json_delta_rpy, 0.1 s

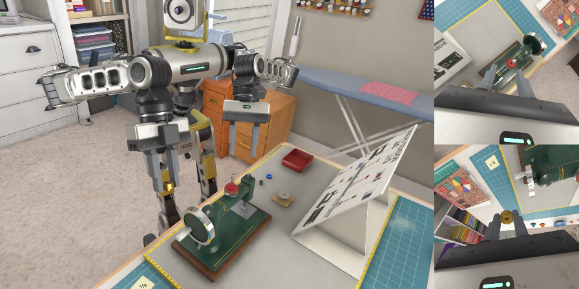R 585 -332 1159, 44 -9 -89, -12 98 -16, 27. L 545 -112 1136, 43 -32 -84, -59 -81 0, 41. Base. Camera 967 -491 1519, -68 49 -55, 55 83 6

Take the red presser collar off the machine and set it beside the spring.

{"right": {"grip": 0.16}, "left": {"position": {"x": 3.6, "y": -8.0, "z": -5.1}}}
